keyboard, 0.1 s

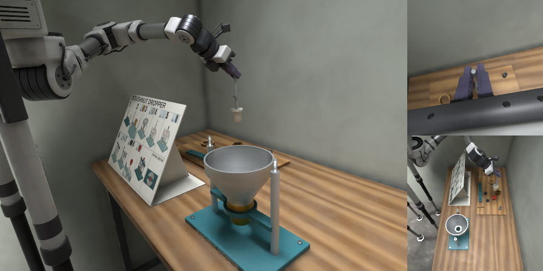R 103 78 897, 63 66 41, 56 -1 -83, 9. Base. Camera 399, -3 31 95, 100 8 0

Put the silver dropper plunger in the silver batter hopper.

> a1 r13 s20 e3 x8
